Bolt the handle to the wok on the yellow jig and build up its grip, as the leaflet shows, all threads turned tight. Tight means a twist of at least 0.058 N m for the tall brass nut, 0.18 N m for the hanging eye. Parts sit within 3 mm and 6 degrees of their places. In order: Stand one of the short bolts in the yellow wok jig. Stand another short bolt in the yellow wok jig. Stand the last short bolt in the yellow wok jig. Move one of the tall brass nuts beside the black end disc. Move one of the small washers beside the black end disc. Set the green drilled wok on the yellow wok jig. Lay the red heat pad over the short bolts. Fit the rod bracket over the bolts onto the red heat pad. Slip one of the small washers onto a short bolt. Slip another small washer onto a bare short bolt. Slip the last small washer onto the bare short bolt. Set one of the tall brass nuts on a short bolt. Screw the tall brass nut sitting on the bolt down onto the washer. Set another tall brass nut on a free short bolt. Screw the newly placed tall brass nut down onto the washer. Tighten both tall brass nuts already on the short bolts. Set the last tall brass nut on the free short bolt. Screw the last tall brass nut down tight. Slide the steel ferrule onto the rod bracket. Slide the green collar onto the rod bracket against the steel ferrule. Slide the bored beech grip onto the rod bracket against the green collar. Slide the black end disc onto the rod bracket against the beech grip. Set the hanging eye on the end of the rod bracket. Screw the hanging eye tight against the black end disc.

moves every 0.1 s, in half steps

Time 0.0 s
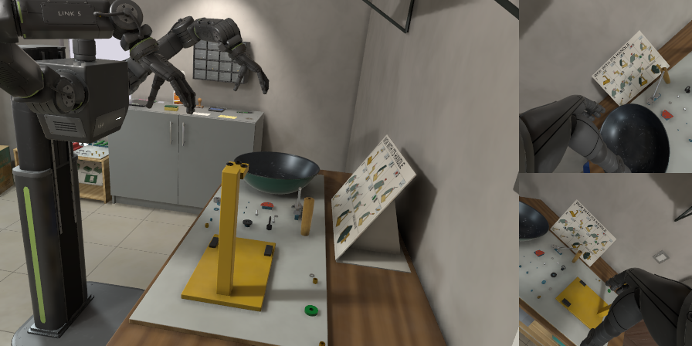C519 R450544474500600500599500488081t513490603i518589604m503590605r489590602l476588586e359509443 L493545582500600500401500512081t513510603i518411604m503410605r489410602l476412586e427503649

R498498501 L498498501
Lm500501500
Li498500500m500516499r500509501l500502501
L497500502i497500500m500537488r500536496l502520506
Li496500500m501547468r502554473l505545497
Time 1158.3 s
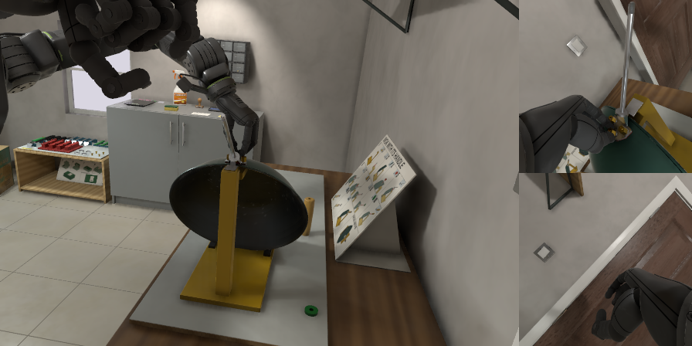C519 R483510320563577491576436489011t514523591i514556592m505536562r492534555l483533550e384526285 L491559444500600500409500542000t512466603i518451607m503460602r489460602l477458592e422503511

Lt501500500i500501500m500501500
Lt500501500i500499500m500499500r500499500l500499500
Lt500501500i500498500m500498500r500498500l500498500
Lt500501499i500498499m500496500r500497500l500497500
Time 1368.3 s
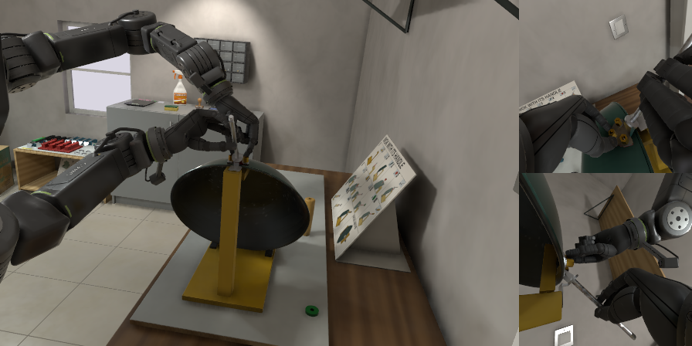C519 R489548423595512472528430566005t512531606i518548606m504549606r489547603l477548592e420564347 L493559444501597474400500497004t513473604i513449606m505463562r492466555l482467550e421506513

Rt501511495i499495497m500498498r500497499
Rt502514493i499492496m500496498r500497499
Ri500492497
Rt501513495m500496499r501496498
Rr501497499
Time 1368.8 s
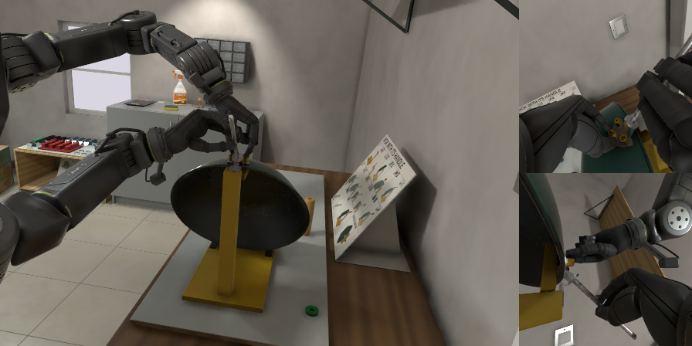C519 R489548423595512472528430566003t513532604i518548605m503548605r490548602l477545592e420564347 L493559444501597474400500497004t513473604i513449606m505463562r492466555l482467550e421506513

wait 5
L496500498490492499500
L496500501479482497500
L494500502471474496500
L494500502468472495500
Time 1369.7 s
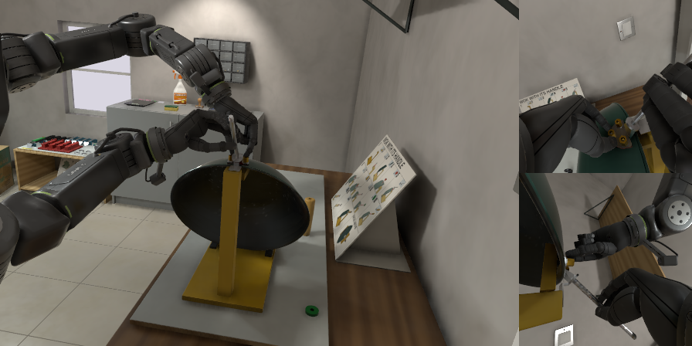C519 R489548423595512472528430566003t513532604i518548605m503548605r490548602l477545592e420564347 L492559444505594465401501489004t513473604i513449606m505463562r492466555l482467550e419508515

L494500499467472493500
L494500499468474495500
L494498499478482496500
hold
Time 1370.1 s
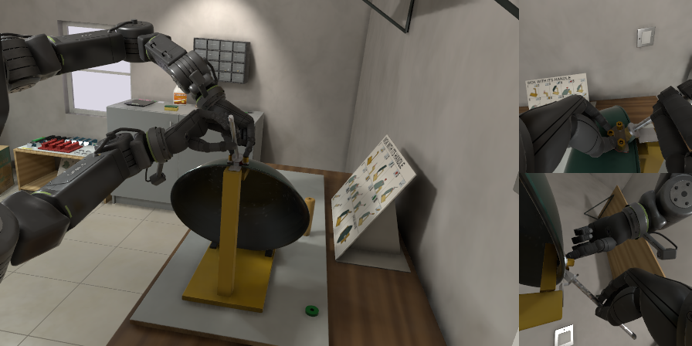C519 R489548423595512472528430566003t513532604i518548605m503548605r490548602l477545592e420564346 L492559443513586450403500474004t513473604i513449606m505463562r492466555l482467550e417512518

hold
hold
L499498498500500500500
hold
hold
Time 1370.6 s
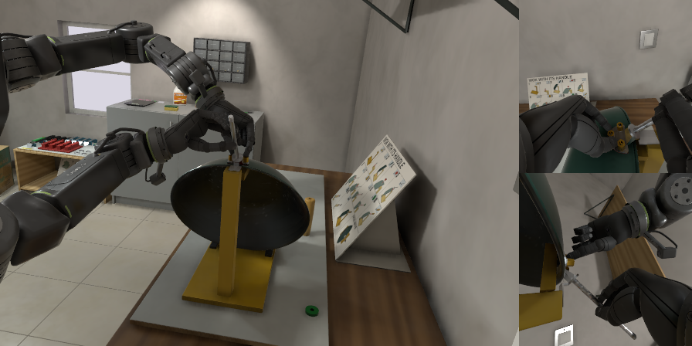C519 R489548423595512472528430566003t513532604i518548605m503548605r490548602l477545592e420564346 L492559443514585449404500473004t512473604i514449606m506463562r492466556l482467550e417512519

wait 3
L496498498t500499500i499502499
Lt501491498i501509497m500501499r500500499l500500499
Lt502482494i503518493m500500497r500500498l501500498
L496498498t503474488i504525487r500500497
Lt502480491i502518491m500500497l501499498
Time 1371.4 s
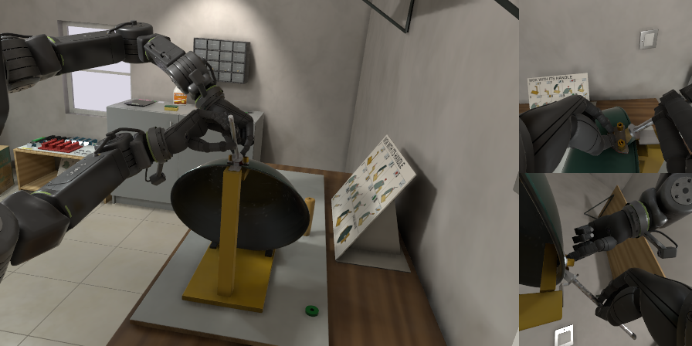C519 R489548423595512471528430566003t513532604i518548605m503548605r490548602l477545592e420564346 L492558444515585449404500473000t513468603i518456604m506463560r492467554l482467548e416512519

Lm500500497r499500497l501500498
Lt503489495i501513493
Rt501505499i499497499m500499500r499500500 Lt509492498i502509495m500500498r500500498l500500498
Rt501504499 Lt509510506i498488505m500501504r500499504l501500503
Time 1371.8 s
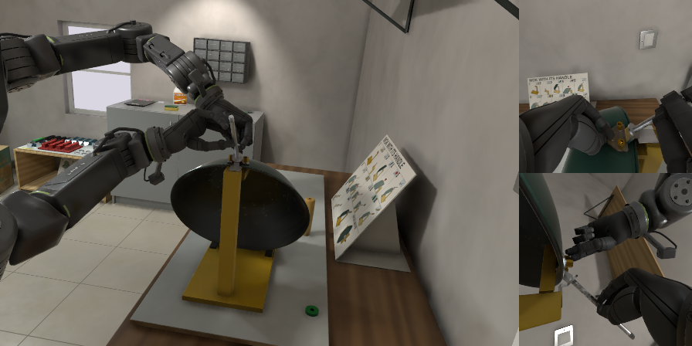C519 R489548423595512472528430566000t512536603i518546605m503548605r490546602l477545592e420564347 L492559444514585449404500473000t504458598i516466599m506462558r492467551l482467546e417512519

Lt508512506i497485506r500499504l501500504
Rm500498499r500499500
R499500498
L499500498m499500502
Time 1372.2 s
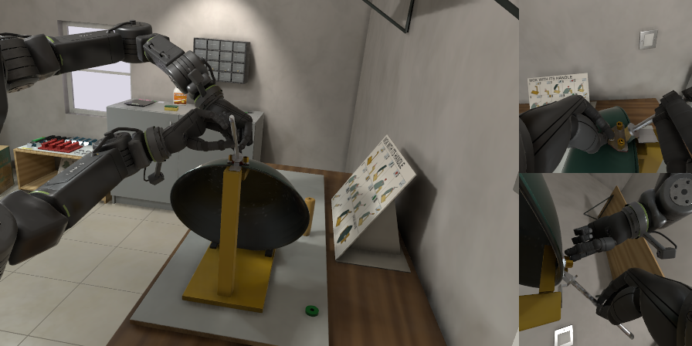C519 R488548423595512472528430566001t512534604i517547605m503548606r489546602l477545592e420564347 L492559443515585449404500473000t504459599i516466600m506464561r492466555l482467550e417512519

R501500497
Lt509510505
hold
L501498497
L502496499
L502490499
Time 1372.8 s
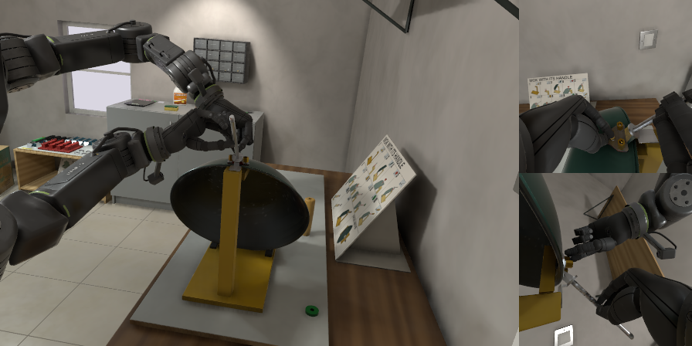C519 R488548423595512472528430566001t512534604i517548605m503548605r489545602l477545592e420564347 L492558444514585449404500473000t504462601i516465600m505464562r492466555l482467550e417512519

L501484502
L499478503
L497474502
L497472502
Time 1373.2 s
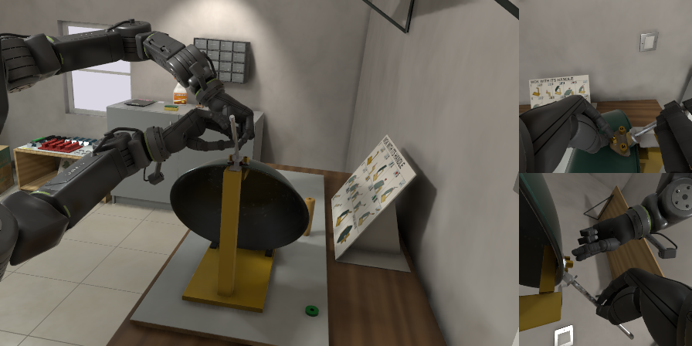C519 R488548423595512472528430566001t512534604i517548605m503548605r489545602l477545592e420564347 L492555444514585449404500473000t504463602i516463601m505464563r492466555l482467550e416511519

L497474499
L499478498
Rt502507498m500499500r501499500
hold
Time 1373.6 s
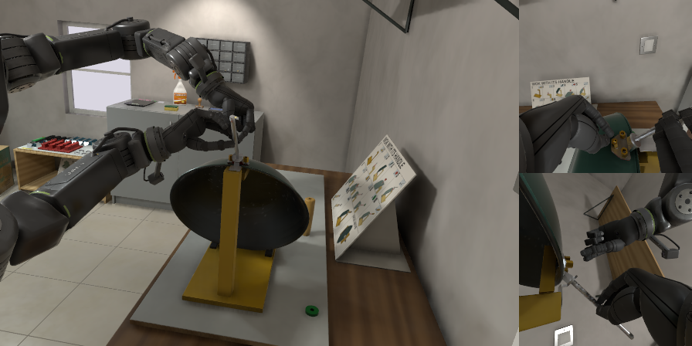C519 R488548423595512472528430566001t512534604i517548605m503548605r489545602l477545592e420564347 L492552444515585449404500473000t504464602i515463601m505463563r492466555l482467550e415510519

hold
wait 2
Li498489504
Lt508510503i498482505m500500505r500501502
Lt507521503i499469505m499496520r499501515l501502507
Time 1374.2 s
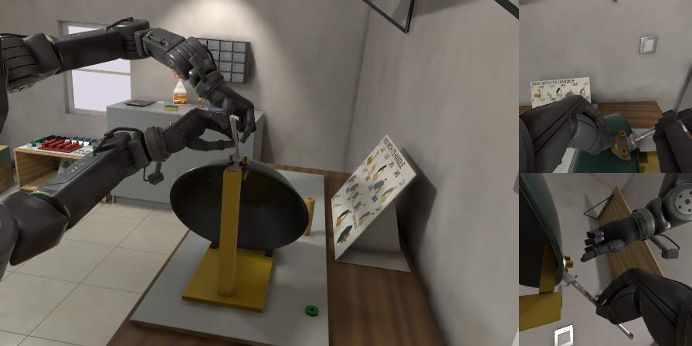C519 R488548423595512472528430566001t512534604i517548605m503548606r490545602l477545592e420564347 L492552444514585449404500473002t511472605i514453605m505462567r492467556l482467551e415510519

Lt502533501i501463503m498476537r498489536l500497526
Lt501534498i503465499m499457535r497461545l497473539
Lt501524496i502476496m499457521r498449532l493448529
Lm499469506r499458512l493452511
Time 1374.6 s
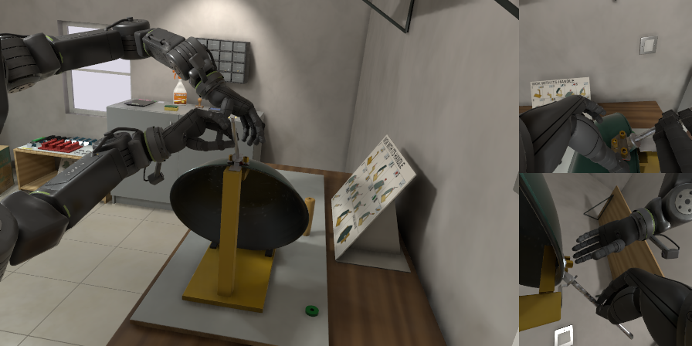C519 R488548423595512472528430566001t512534604i517548605m503548606r490545602l477545592e420564347 L492552444514585449404500473077t513507604i517414605m503421606r489427604l477433593e415510519

Lm500485500
Lr500488498l500488495
hold
Ll501496498
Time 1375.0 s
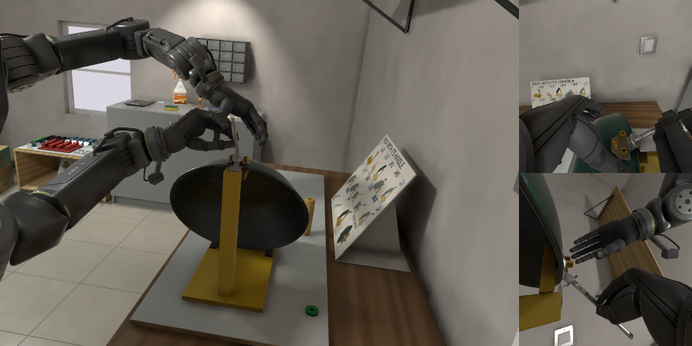C519 R488548423595512472528430566001t512534604i517548605m503548606r490545602l477545592e420564347 L492552444514585449404500473081t513510603i518411604m504411605r489410602l476413586e415510519

hold
Rt502505498i500497499 Lt500491502i500508502m500503500r500503500l501502501
Rt501501500i500499500m500499500r499500500 Lt500485502i500513502m500509500r500509500l501506503
Rt500499500i500501500m500501500r500501500l500501500 L498500497503498501500t500483501i500515501m500512500r500512500l501509504
Rt500499500i500501500m500502500r500502500l500502500 L498500497506498501500t500488500i500511500m500512500r500511500
